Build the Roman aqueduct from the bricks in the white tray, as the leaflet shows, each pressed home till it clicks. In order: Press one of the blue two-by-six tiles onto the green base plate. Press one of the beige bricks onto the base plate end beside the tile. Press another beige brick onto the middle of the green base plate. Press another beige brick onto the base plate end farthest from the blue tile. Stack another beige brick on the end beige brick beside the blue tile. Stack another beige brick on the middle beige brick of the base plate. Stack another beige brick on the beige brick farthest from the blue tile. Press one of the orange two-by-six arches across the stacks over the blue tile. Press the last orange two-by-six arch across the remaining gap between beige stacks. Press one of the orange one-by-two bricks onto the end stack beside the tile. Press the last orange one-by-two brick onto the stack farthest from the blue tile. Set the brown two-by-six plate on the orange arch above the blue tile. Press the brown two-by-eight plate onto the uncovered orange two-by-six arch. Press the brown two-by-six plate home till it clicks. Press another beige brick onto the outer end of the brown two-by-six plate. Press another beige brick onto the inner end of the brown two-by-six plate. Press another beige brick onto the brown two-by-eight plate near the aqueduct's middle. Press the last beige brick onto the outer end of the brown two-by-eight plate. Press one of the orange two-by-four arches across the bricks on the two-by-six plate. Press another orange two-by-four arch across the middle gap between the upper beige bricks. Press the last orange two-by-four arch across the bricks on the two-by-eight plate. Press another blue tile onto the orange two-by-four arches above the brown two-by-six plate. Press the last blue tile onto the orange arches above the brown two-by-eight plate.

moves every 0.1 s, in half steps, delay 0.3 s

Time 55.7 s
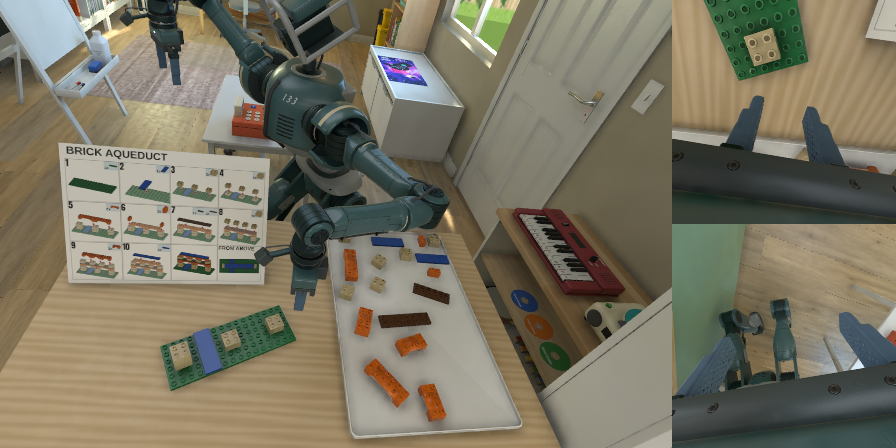C541 R398616519500600500442500582110e402575593 L509666374500600499501501600043e573621413

L566522541501518499500
L543518527503512500500
L523512513
L509504505500502500500
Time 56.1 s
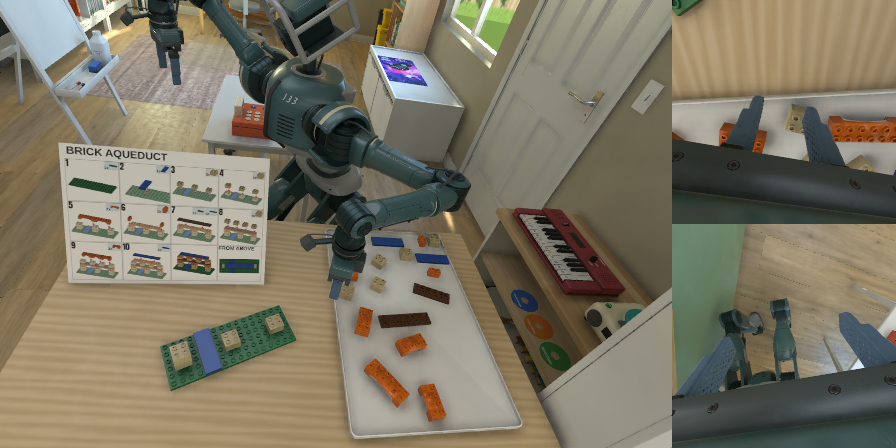C541 R398616519500600499442500582110e402575593 L531671388500600499523501597043e592621435

hold
hold
L501504499
L501522501
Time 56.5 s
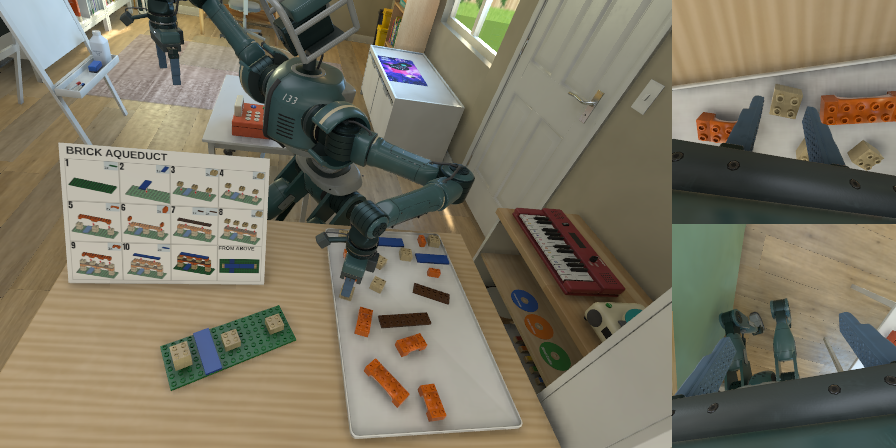C541 R398616519500600500442500582110e402575593 L535673390500600500527500596043e594621438

L503538503
L501534501
L500518500500500500460
L500506500500500500460
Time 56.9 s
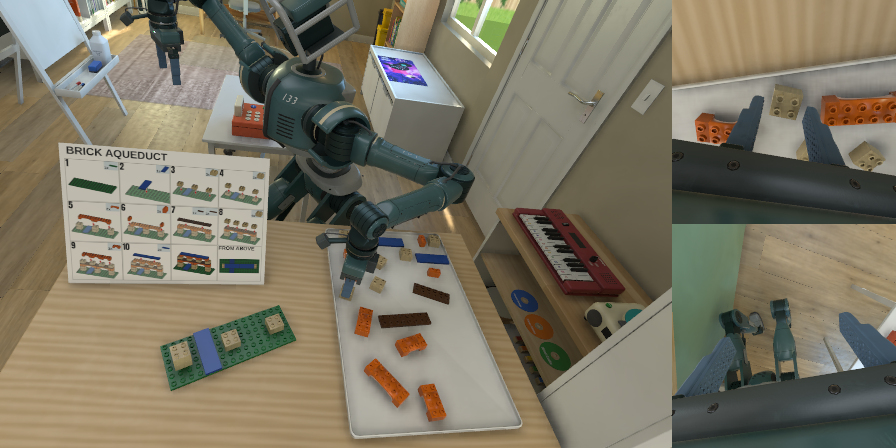C541 R398616519500600499442500582110e402575593 L535676391500600500527500596043e594620439

L500502500500500500460
L500500500500500500467
L500494500
L500468500
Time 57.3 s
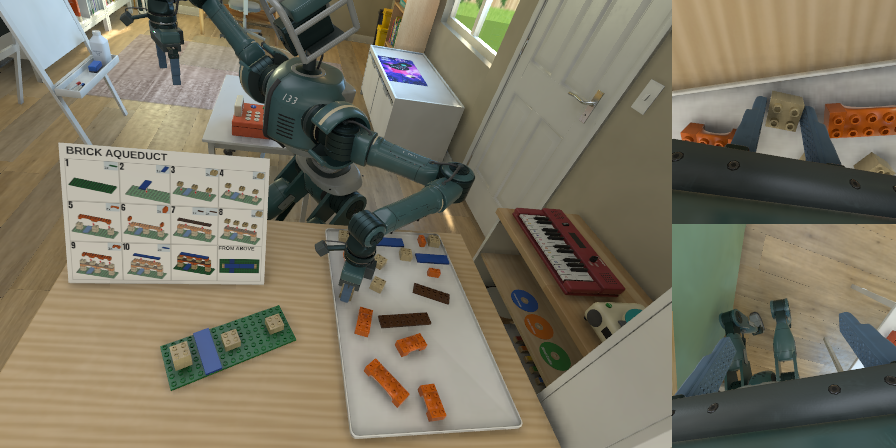C541 R398616519500600499442500582110e402575593 L536679391500600500527500596033e594620439

L496442499e498506496
L476446485500492500500
L452464469500482500500
L428474454501474499500
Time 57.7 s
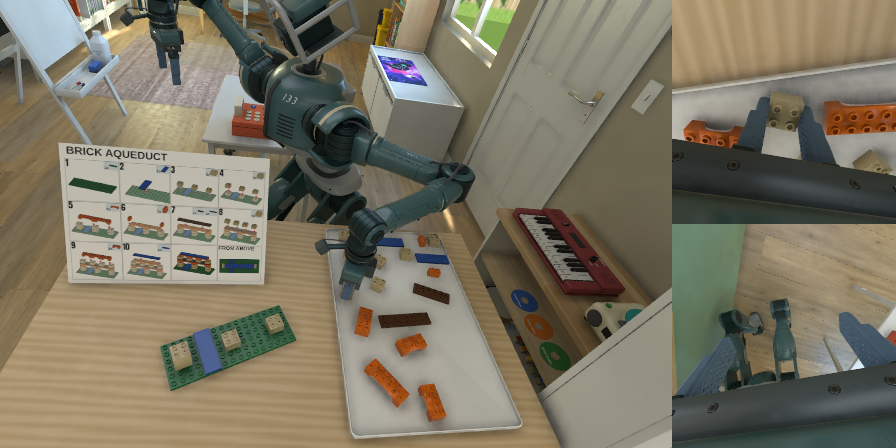C541 R398616519500600500442500582110e402574593 L536675391500600500526500596031e594621438

L412474445500468500500
L403476439500464500500
L402480438500464500500
L402486438499466501500
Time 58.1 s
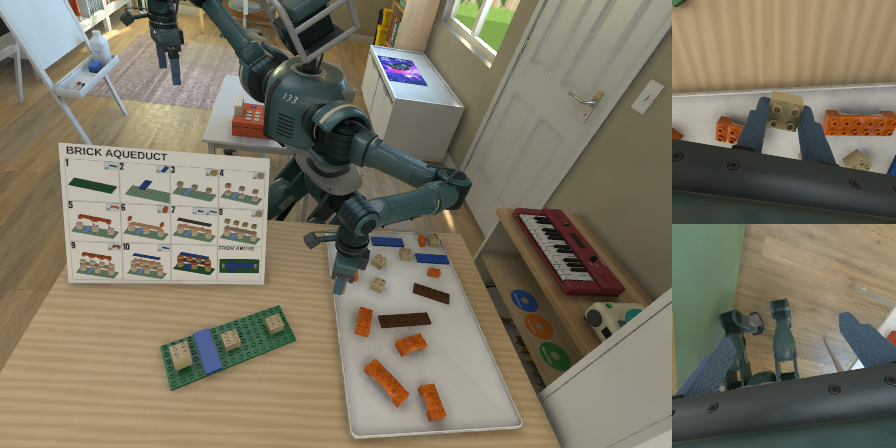C541 R398616519500600499442500582110e402574593 L524667383500600501512499599031e583620423

L402492438497466500500
L401498436497464500500
L401502436499464501500
L408506440500466500500
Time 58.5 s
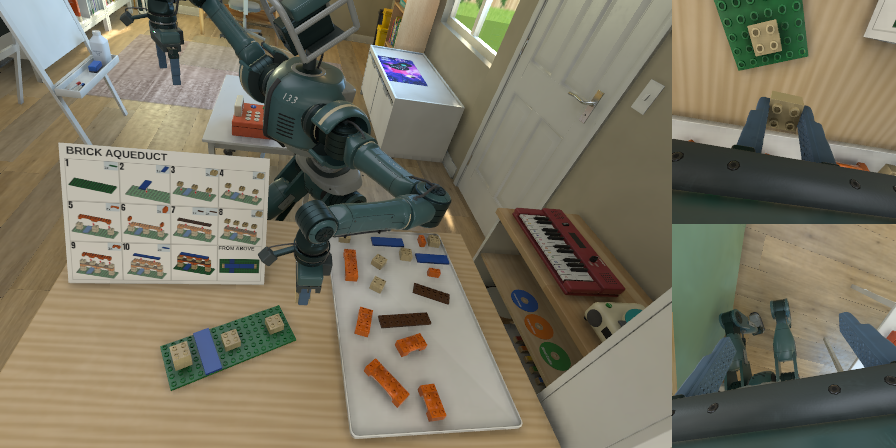C541 R398616519500600499442500582110e402574593 L503663370500600501485499599031e564621406

L416510446497470500500
L434512457497476500500e424498481
L457512470497484500500e450496489
L480510484499492501500e477500495
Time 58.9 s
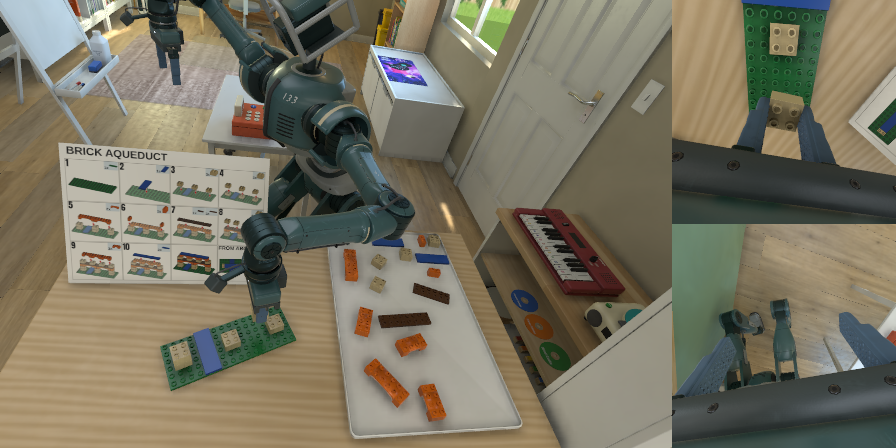C541 R398616519500600499442500582110e402574593 L482663357500600502460498592031e541622398

L494508495e494502497
Le503500500
hold
hold
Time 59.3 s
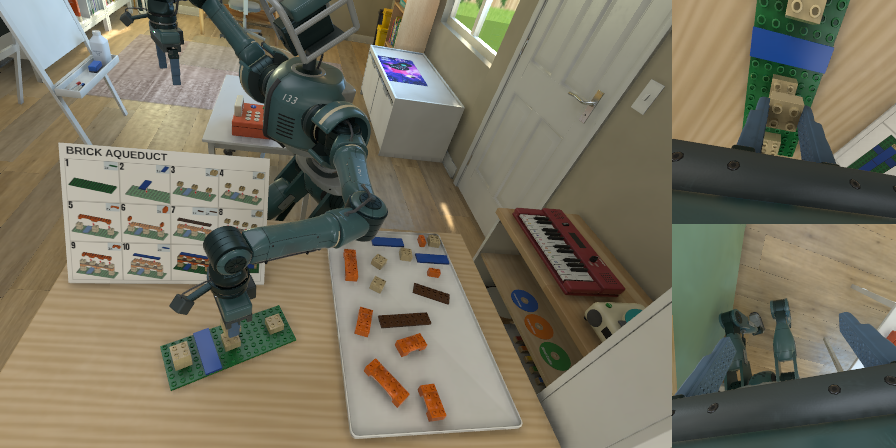C541 R398616519500600500442500582110e402575593 L473666352499600501451499587031e534622396

L501512499
L501522499500500497500
L501526499
L500524500500500500500
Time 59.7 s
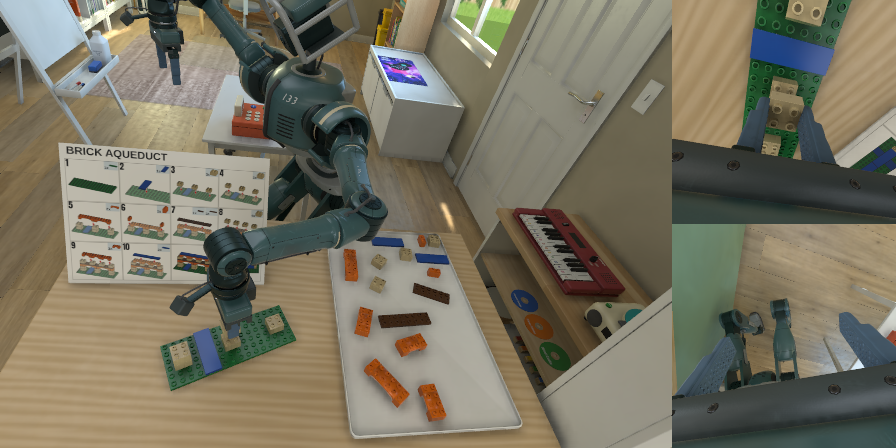C541 R398616519500600499442500582110e402575593 L473666352499600501451499587031e534622396

L500520500
L500512500
L500506500
L500506500
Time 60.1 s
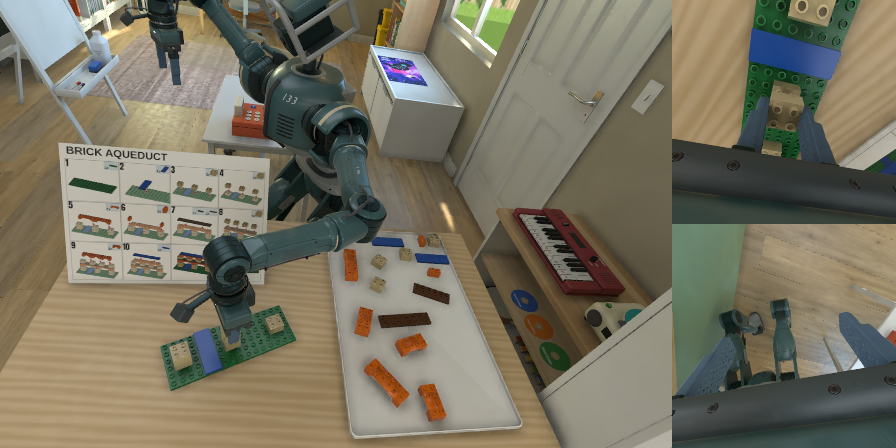C541 R398616519500600500442500582110e402575593 L474672352500600501451499587031e534624396

L501514499
L503520500
L503526500
L503530500501500496500
